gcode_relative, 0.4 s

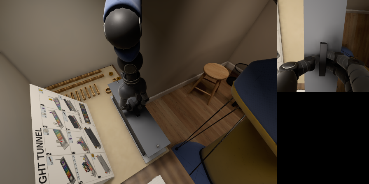R 524 -225 158, -3 -2 -100, -93 -36 3, 12, tips 0 -18 176, 15 16 178, -15 17 177. Base. Camera 549 94 663, -9 -62 -78, -99 13 1

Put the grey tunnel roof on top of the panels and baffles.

G91 G1 X0.7 Y-0.5 Z-2.3 A0.0 B0.0 C0.0 S0.4
